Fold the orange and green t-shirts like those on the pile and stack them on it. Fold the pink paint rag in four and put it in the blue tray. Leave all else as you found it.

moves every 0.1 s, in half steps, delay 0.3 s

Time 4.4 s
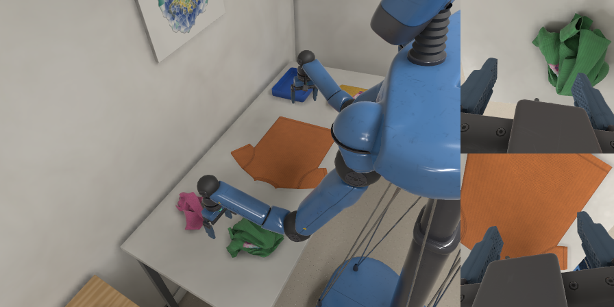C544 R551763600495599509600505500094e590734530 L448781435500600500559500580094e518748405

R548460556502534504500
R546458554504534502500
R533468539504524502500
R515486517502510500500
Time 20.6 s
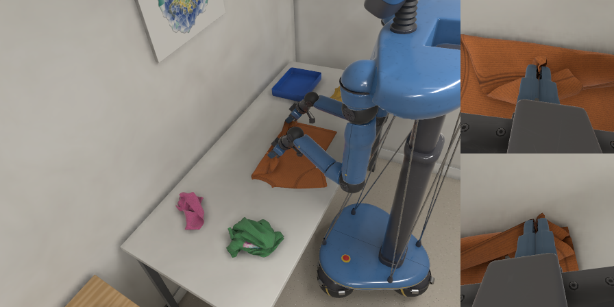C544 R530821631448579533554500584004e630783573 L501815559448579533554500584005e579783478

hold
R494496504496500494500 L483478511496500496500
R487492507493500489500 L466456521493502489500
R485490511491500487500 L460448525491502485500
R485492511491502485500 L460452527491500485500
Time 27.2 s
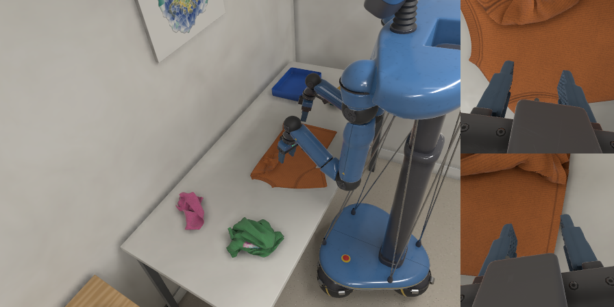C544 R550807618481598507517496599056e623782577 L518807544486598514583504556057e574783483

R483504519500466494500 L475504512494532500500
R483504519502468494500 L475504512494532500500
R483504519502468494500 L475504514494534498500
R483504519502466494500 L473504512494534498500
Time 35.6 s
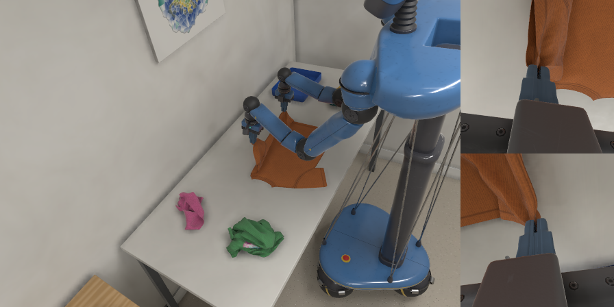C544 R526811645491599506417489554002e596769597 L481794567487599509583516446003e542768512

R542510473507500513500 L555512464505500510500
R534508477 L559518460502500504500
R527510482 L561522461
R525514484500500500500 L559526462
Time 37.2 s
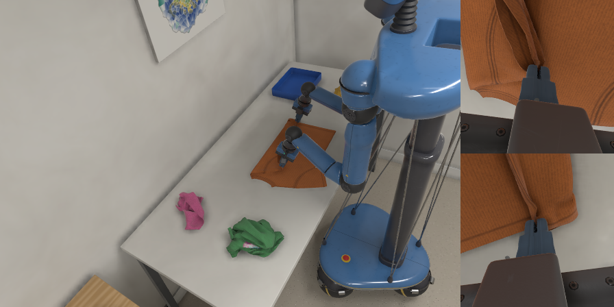C544 R544826633475596516420471552002e623782578 L515823545474595517580531448002e580783476

hold
hold
hold
hold
hold
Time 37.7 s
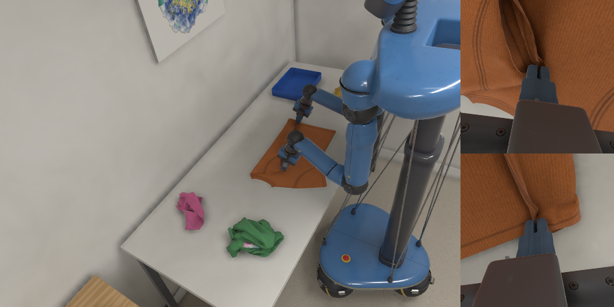C544 R544827633474595517421469552002e624782577 L516826545474595517580531448002e581783475

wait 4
R500498500500500500520 L500500500500500500520
hold
R500500500
hold
hold
hold
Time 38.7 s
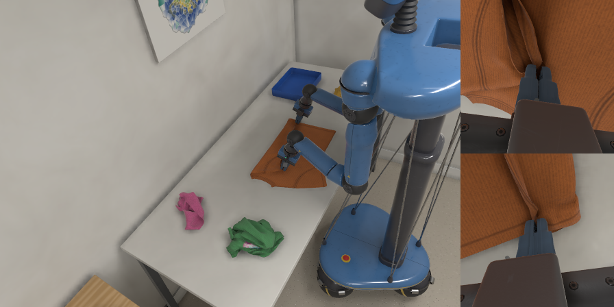C544 R544827633474595517420469552007e624782577 L516826545474595517580530448020e581783475

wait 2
R504500496496500496500 L504502496496500496500
R513502489491500485500 L515504491491500485500
R519504485488500479500 L521504490488500479500
R521504484486500479500 L523504488486500479500
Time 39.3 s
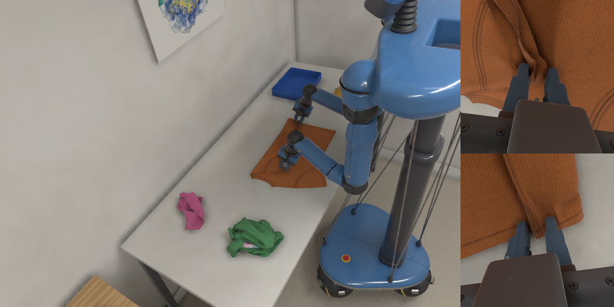C544 R544827633474595517420469552022e624782578 L516826545475595516580530448023e581783475

R521502484487500481500 L525504486487500481500
R523500482489500483500 L527502484491500485500
R526500480491500487500 L527502484491500487500
R526500480493500487500 L527502484491500487500
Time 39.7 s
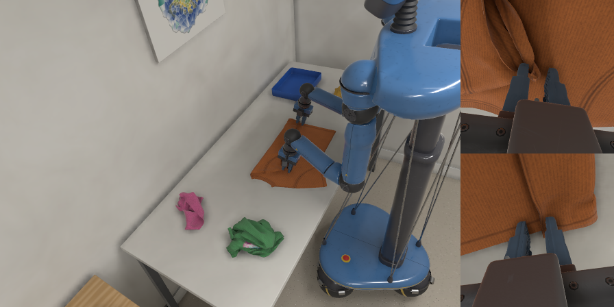C544 R548828630488599508417486554022e620781580 L520827542489599507583513446023e578783478

R521500484493500489500 L523500488493500489500
R511500493
hold
hold
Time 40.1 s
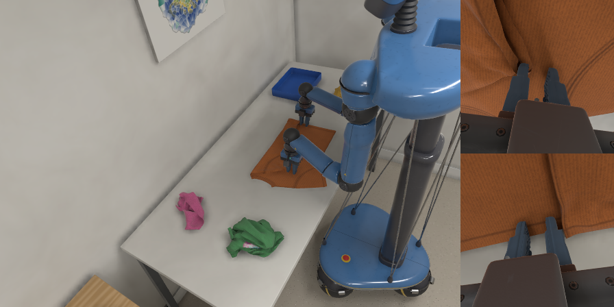C544 R554828626498600501416498555022e620781580 L526828539499600501584501446023e578783479

hold
R500496500 L500496500
R500484500e500486500 L500486500e500486500
R500468500e500468500 L500470500e500468498
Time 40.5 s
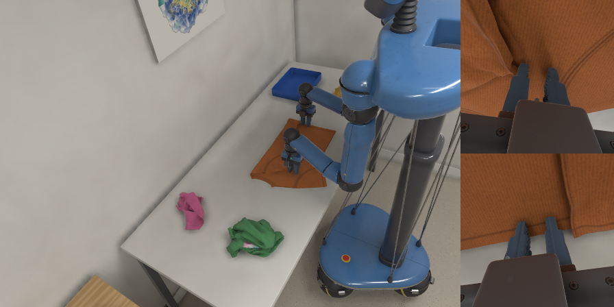C544 R555828625500600500416500555022e620781580 L527827538500600500584500446022e578783479

R500456500e500458500 L500456500e500458500
R500450500e498458500 L502448498e500458500
R500452500e498460500 L500450500e500460500
R500458498e500460500 L500458500e500460500
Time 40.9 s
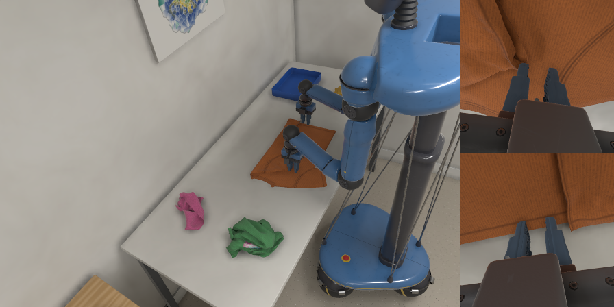C544 R554821625499600500416500555022e620775580 L527821538500600500584500446022e578778479

R500460500e500460500 L500462500e500460500
R500462500e500460500 L500462500e500460500
R500466500e500460500 L500468500e500460498
R500478500e502466498 L500480500e502466498
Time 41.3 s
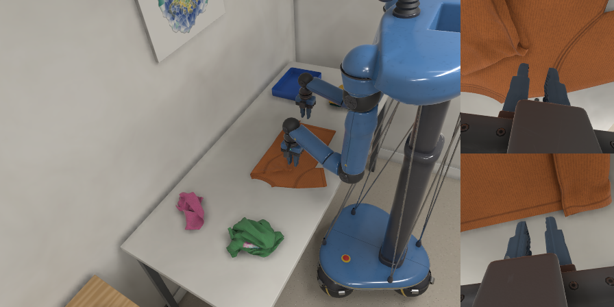C544 R554811625500600500416500555022e620766580 L527811538500600500584500446022e578769479

hold
hold
L500498500
R500498500
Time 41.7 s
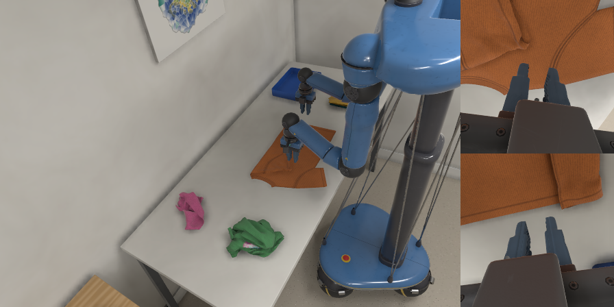C544 R554807625500600500416500555022e620759580 L527806538500600500584500446022e578762479

hold
R513504491500500500511 L515504491502500500511
R538516475502500502500 L540516473502500502500
R559526462 L561526459502500502500
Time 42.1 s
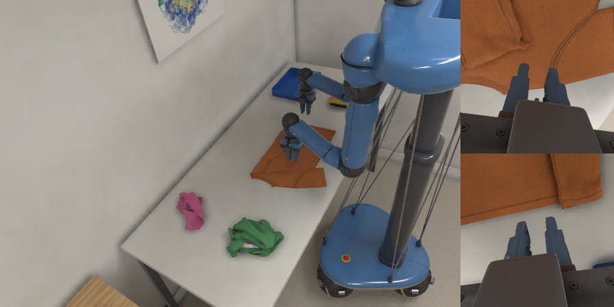C544 R554807625500600500416500555022e620760580 L527806538500600500584500446022e578762479

R567528459502500504500 L570528453504500504500
R565528459504500504500 L570528453
R563528459 L568530455502500502500
R561528461502500502500 L565530457502500502500
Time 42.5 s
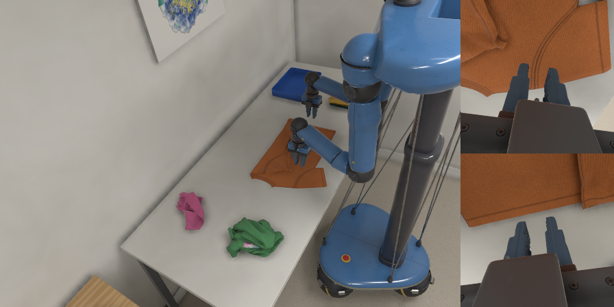C544 R565812618498600501416497555033e632762572 L538811531498600502584503446033e587761466

R561530461502498504500 L565530457504500504500
R557532464 L559532458
R544534471502500502500 L547534467
R527536482 L530538480
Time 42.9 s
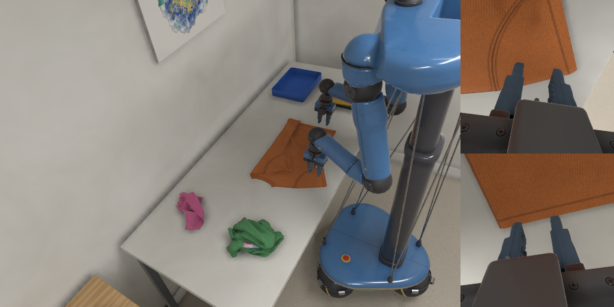C544 R579818609495600503416494554033e647761561 L553818521495600503584506446033e595756449

R515538493 L515538491500500500500
R504534498 L506532498
R500526500 L502524500
R500514500 L500514500
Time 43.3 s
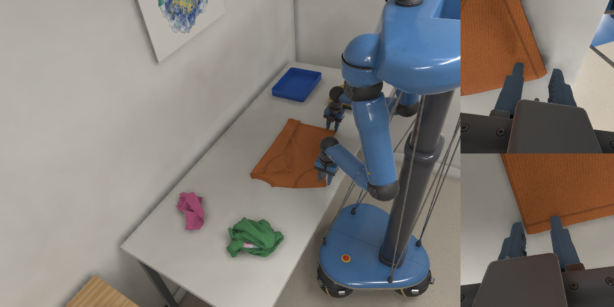C544 R586826605494600504416493554033e654760556 L561826516494600504584507446033e594753441

hold
hold
R498504502500500500490 L498504502500500500467
R494504504500500500490 L494504504
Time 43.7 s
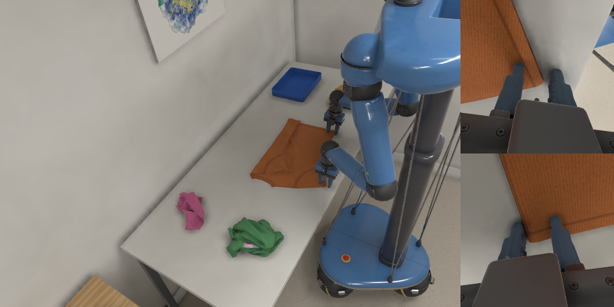C544 R586829605494600504416493554033e654760556 L561829516494600504584507446033e594753441

R492504505500500500490 L492504505
R487504507500500500490 L489504507
R489504507500500500490 L487504509
R492504505500500500490 L490504505
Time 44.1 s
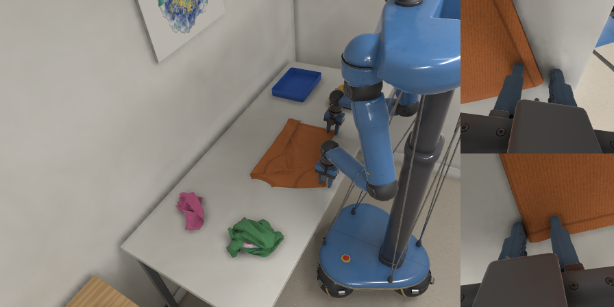C544 R586830605494600504416493554023e653760557 L561829516495600503584506446033e594754442

R494504504500500500490
R500504500500500500493
R500504500500500500493
R500504500500500500493
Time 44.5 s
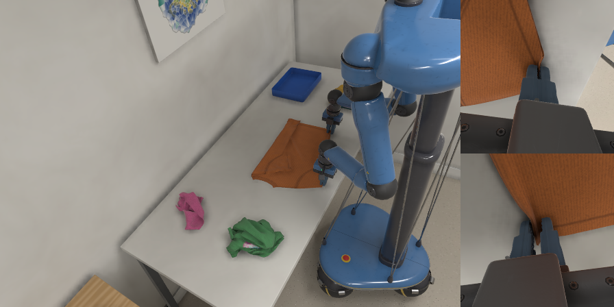C544 R584829606494600504416493554013e652760558 L559829517494600504584507446003e594754444

hold
hold
R500504500
hold
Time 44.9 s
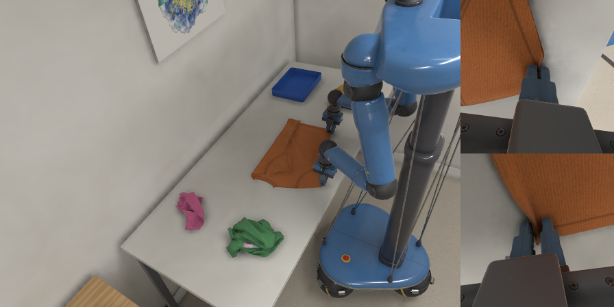C544 R584829606494600505416492554006e652760558 L559829517494600504584507446003e594754444

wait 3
R500492500498500498500 L496474500
R498480502496500496500 L492444503498500498500
R494474504 L485434509498500496500
R492476505498502496500 L479438512
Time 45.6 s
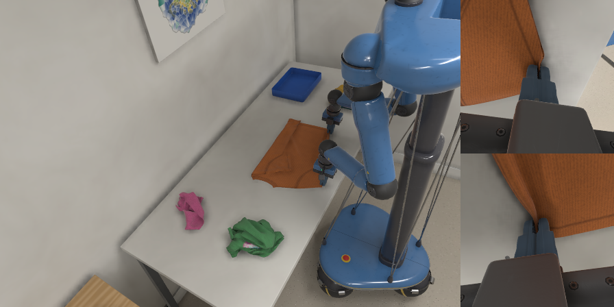C544 R584829606494600504416493554005e652760558 L558827517494600504584507446003e595754443

R487478507496500496500 L473442518498500498500
R485480509496500496500 L466444521496500498500
R483482511 L458450527
R481484511498500496500 L452456528498500498500
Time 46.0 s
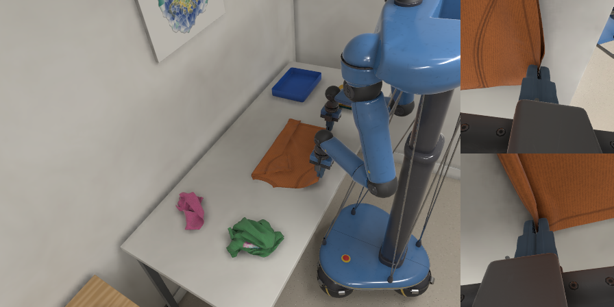C544 R582824607497600502416497554005e649761560 L554813520497600503584505446003e595756448

R479484512 L447460532498500496500
R477486514498500498500 L445464536
R475488516496500496500 L441470538498500498500
R475492516 L439476539
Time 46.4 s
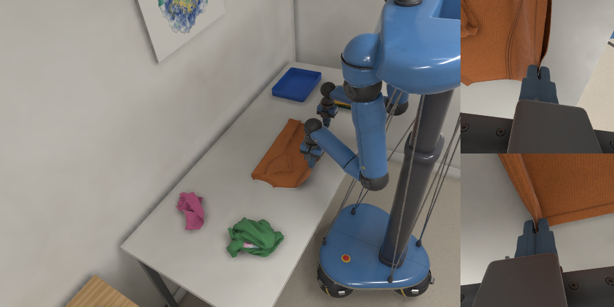C544 R578820610500600501416499554005e644762564 L544803526499600502584502446003e590760462

R475494516498500496500 L437482541498500498500
R473496516498500496500 L435490541498500498500
R475496514498500498500 L435496541498500498500
R477498512498500498500 L437502541498500498500
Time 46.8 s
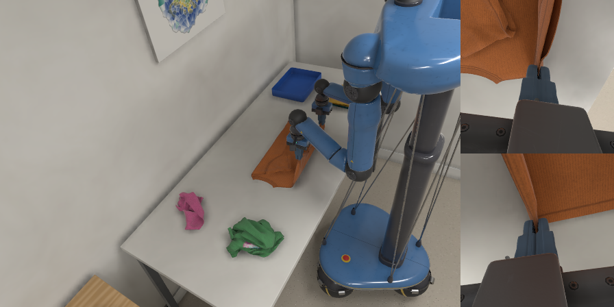C544 R573818613502600499416503554005e637762569 L530797535501600501584500446003e580762477

R479502512498500498500 L441510540
R479504512498500496500 L443516538498500500500
R481506513498500496500 L443522534498500498500
R481508511498500498500 L447528532
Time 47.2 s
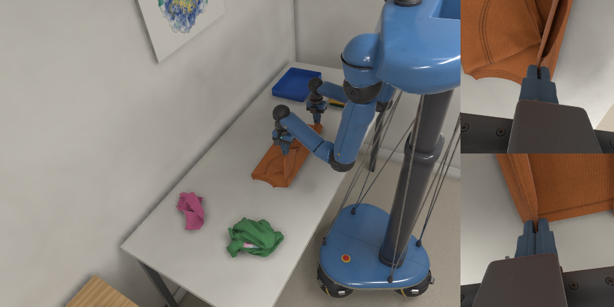C544 R567818617504600497416505554005e630762573 L516798544503600499584497446003e568761489

R483512511498500498500 L451534532500500498500
R485512509498500496500 L456538529498500498500
R485512509498500498500 L460542525
R487514507498500498500 L466546521500500500500
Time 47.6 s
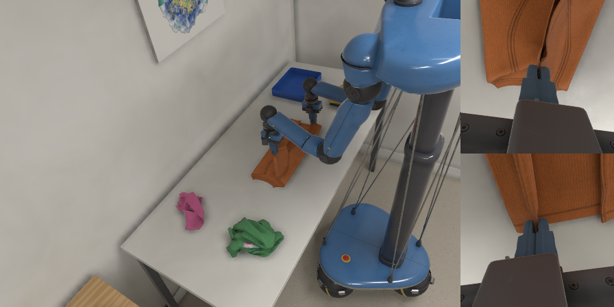C544 R563820619507600496416508554005e625761577 L504805552505600498584495446003e558757498

R492516505498500496500 L473550516500500498500
R494518504496500496500 L479554512498500498500
R494518504 L485556509
R496518502498500498500 L492552505498500498500
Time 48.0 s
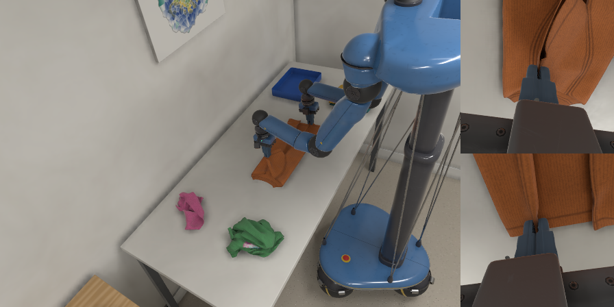C544 R560823621510599494417512554005e621760579 L496815557506600497584493446003e551754504

L498530504
L500508502
hold
R502500498
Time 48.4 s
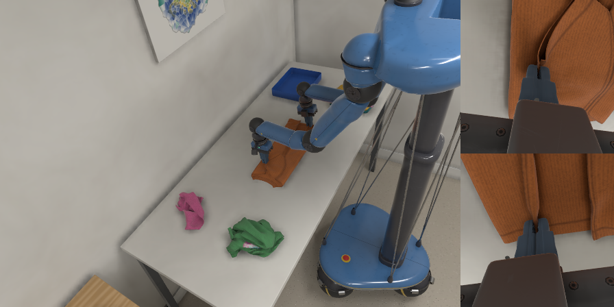C544 R559827621512599492417514554005e618759581 L494826558508600495584491446003e547751508

hold
hold
R500500500500500500518 L500500500500500500520
hold
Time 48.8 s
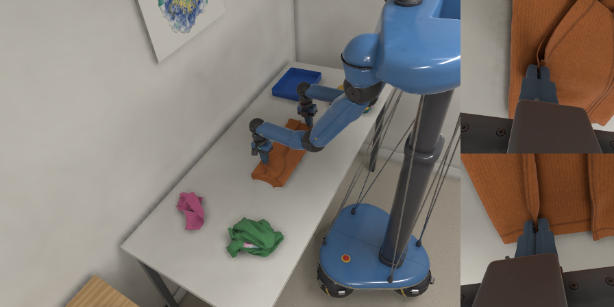C544 R559827621512599493417514554005e618759581 L494825558508600495584491446003e547751507

hold
hold
hold
hold
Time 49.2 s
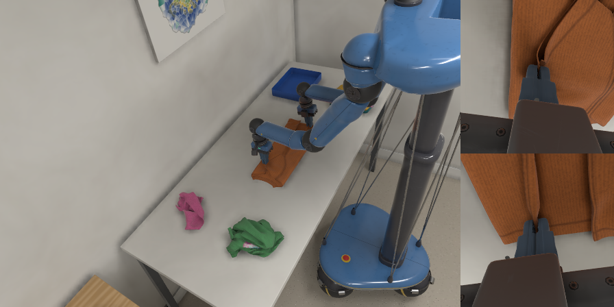C544 R559827621512599493417514554006e618759581 L494826558508600495584491446004e547751507

hold
hold
R494500504502500504500 L496500502502500502500
R485504511507500511500 L485500509504500506500
R479506514509500513500 L479502514505500508500
